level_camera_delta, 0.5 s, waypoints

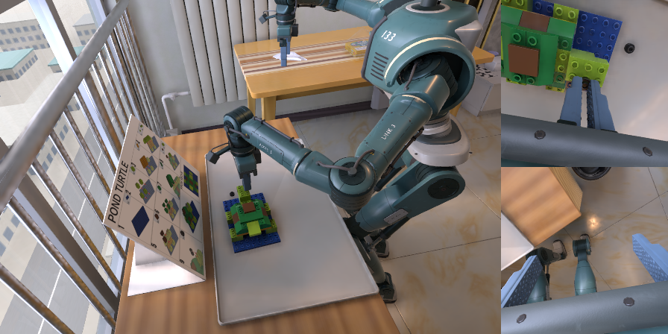R 97 445 1167, 0 100 0, 20 0 98, 110. L -61 603 647, 0 100 0, -23 0 97, 8. Base. Camera 700, -5 64 77, 100 8 0

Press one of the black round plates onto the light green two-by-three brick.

R499501500500500500500 L500505500500500499492 B500500500
